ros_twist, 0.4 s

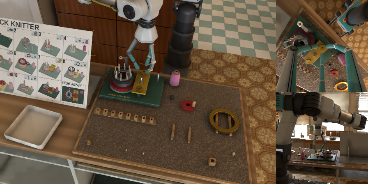R 426 -131 896, 0 0 -100, -25 97 0, 35, tips 0 -24 200, 20 12 199, -21 12 200. Base. Camera 1214 7 1583, -68 -13 -72, -23 97 4

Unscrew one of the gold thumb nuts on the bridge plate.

twist: {linear: {x: 0.002, y: 0.001, z: -0.023}, angular: {x: -0.04, y: -0.03, z: -0.04}}
gripper: {position: 0.035}
thumb: {thumb_x: 0.000, thumb_y: 0.000, thumb_z: 0.000}
index: {index_x: 0.000, index_y: 0.000, index_z: 0.000}
middle: {middle_x: 0.000, middle_y: 0.000, middle_z: 0.000}
cmd_vel: {linear: {x: 0.000, y: 0.000}, angular: {z: 0.000}}
